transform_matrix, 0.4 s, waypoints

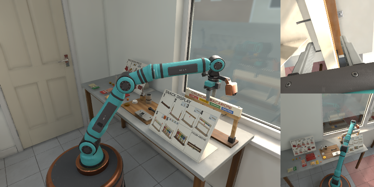R 843 -329 247, 0 0 -100, 95 32 0, 48. Base. Camera 98 -1203 779, 27 87 -42, 95 -31 -2
matrix: -0.324 0.946 -0.001 0.843 0.946 0.324 -0.001 -0.329 -0.001 -0.001 -1.000 0.247; gripper: 0.048
base: 0.000 0.000 0.000

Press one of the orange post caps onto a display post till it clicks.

matrix: -0.448 0.890 0.080 0.807 0.892 0.452 -0.027 -0.280 -0.060 0.060 -0.996 0.291
